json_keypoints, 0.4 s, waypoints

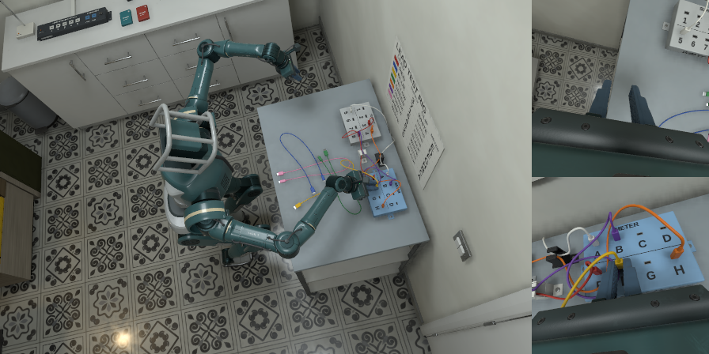R 708 -186 57, 76 1 -65, 0 -100 -2, 11. L 525 356 177, 44 0 -90, 0 -100 0, 29. Base. Camera 404 -770 1699, -7 41 -91, 97 -19 -16
{"right": {"points": [616.9, -186.7, 135.1, 708.5, -170.2, 57.8, 708.4, -201.0, 57.2]}, "left": {"points": [471.9, 356.0, 284.9, 524.8, 331.6, 177.2, 524.8, 380.5, 177.2]}, "base": [0.0, 0.0, 0.000]}

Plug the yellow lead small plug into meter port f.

{"right": {"points": [616.8, -187.4, 118.1, 708.3, -176.4, 40.7, 708.2, -196.3, 40.3]}, "left": {"points": [472.2, 355.9, 284.8, 524.9, 331.6, 177.0, 525.0, 380.4, 177.1]}, "base": [0.0, -0.1, 0.000]}
